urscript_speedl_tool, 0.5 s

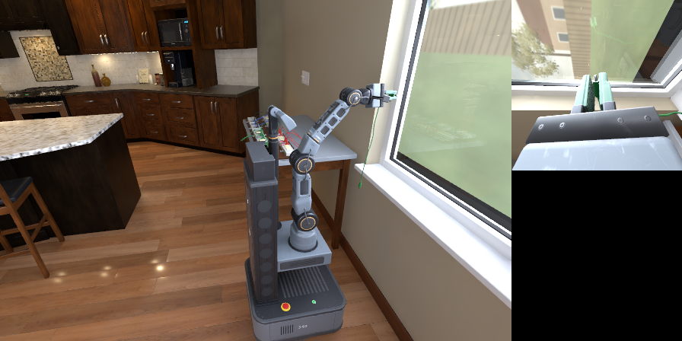R 571 233 1134, 98 4 18, 1 97 -26, 11. Base. Camera 1499, -2 45 89, 100 4 0

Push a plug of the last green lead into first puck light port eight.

speedl(in_tool([0.026, -0.092, -0.004, 0.00, 0.00, 0.00]), a=5)
rq_move(254)
set_base([0.000, 0.000, 0.000])
